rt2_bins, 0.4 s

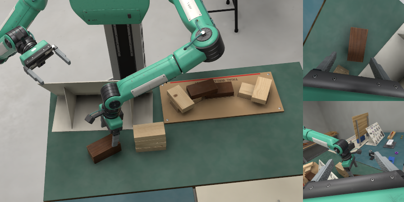R 507 -165 370, 66 73 -14, 74 -67 -4, 110. L 606 5 121, 9 -17 -98, -87 -49 0, 90. Base. Camera 1536 265 1516, -61 -6 -79, -3 100 -5

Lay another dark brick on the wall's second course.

0 128 128 128 128 128 128 0 126 120 106 132 129 132 46 128 128 128
